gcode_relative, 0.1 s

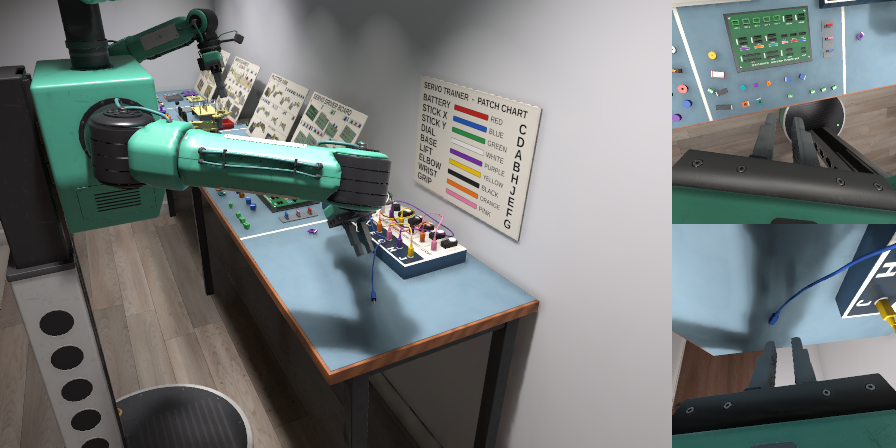R 543 -257 93, 7 -64 -76, 99 10 0, 19. L 410 396 343, 13 -21 -97, -33 -93 16, 19. Base. Camera 27 -1152 669, 40 80 -44, 90 -44 0

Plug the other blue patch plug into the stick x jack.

T1 G91 G1 X-2.2 Y-6.3 Z-11.2 A-1.5 B0.0 C-4.0 S19.0
